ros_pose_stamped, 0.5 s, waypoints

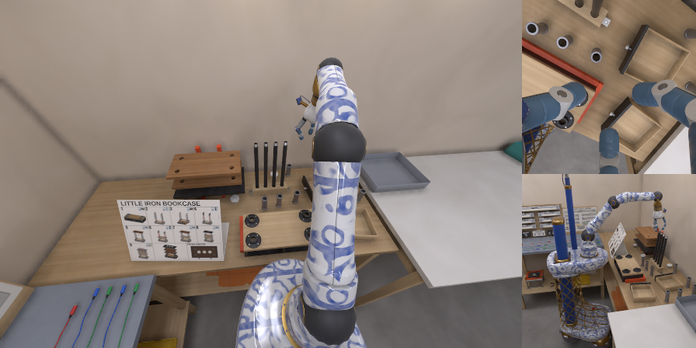R 617 -118 1198, 14 1 -99, 3 -100 0, 44, tips 0 -30 146, 26 15 146, -26 15 146. Base. Head -6 46. Camera 21 143 1608, 69 -7 -72, -10 -100 0
pose: {position: {x: 0.6168, y: -0.1181, z: 1.1985}, orientation: {x: -0.998, y: -0.017, z: -0.068, w: 0.003}}
gripper: {position: 0.0436}
thumb: {thumb_x: 0.0000, thumb_y: -0.0298, thumb_z: 0.1463}
index: {index_x: 0.0256, index_y: 0.0150, index_z: 0.1464}
middle: {middle_x: -0.0258, middle_y: 0.0150, middle_z: 0.1462}
base: {forward: 0.0000, left: 0.0000, turn_left: 0.000}
head: {pan: -0.100, tilt: 0.797}

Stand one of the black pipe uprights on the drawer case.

pose: {position: {x: 0.7105, y: 0.0787, z: 1.1198}, orientation: {x: -0.994, y: 0.001, z: -0.107, w: 0.014}}
thumb: {thumb_x: 0.0000, thumb_y: -0.0295, thumb_z: 0.1466}
index: {index_x: 0.0262, index_y: 0.0152, index_z: 0.1472}
middle: {middle_x: -0.0261, middle_y: 0.0145, middle_z: 0.1469}
base: {forward: 0.0001, left: 0.0001, turn_left: 0.000}
